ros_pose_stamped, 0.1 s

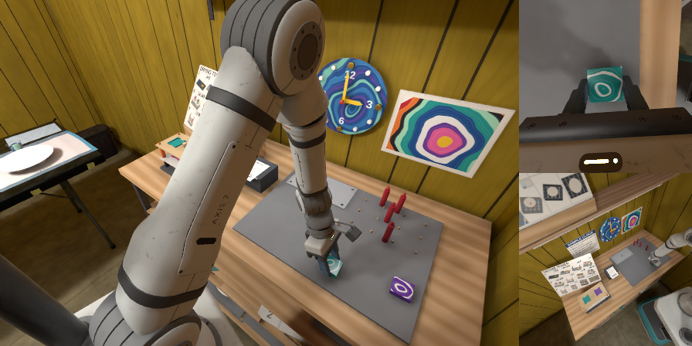R 474 -18 39, 9 -32 -94, -96 -27 0, 48. Camera 114 -206 660, 46 63 -63, 79 -61 -4
pose: {position: {x: 0.4738, y: -0.0182, z: 0.0394}, orientation: {x: 0.785, y: -0.596, z: 0.136, w: 0.103}}
gripper: {position: 0.0476}

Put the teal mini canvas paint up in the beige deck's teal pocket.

pose: {position: {x: 0.4698, y: 0.0004, z: 0.0661}, orientation: {x: 0.753, y: -0.636, z: 0.131, w: 0.110}}
gripper: {position: 0.0428}
